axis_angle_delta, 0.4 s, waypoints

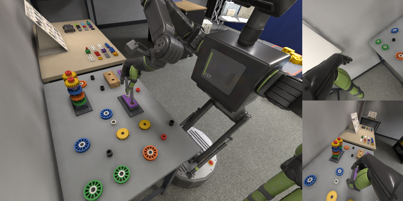R 478 -131 216, 41 -2 -91, -3 -100 1, 20, tips 15 23 124, 15 71 126, 6 44 74, -10 40 66, -21 39 60. L 416 325 310, 0 0 -100, -100 0 0, 96, tips 15 12 123, 21 -106 124, 4 -106 125, -13 -107 122, -28 -104 102. Base. Camera 638 262 565, -42 -57 -71, -85 53 7

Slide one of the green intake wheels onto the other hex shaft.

right position: 2.2 2.0 -0.7; rotation: -0.05 0.04 1.00 4.1; gripper: 4.2; thumb: 0.0 -1.8 0.0; index: 0.0 1.7 0.0; middle: 0.0 0.0 0.0; ring: 0.0 0.0 -0.1; little: 0.0 0.0 0.0
left position: 0.2 0.3 -0.2; rotation: -0.65 0.58 0.49 0.1
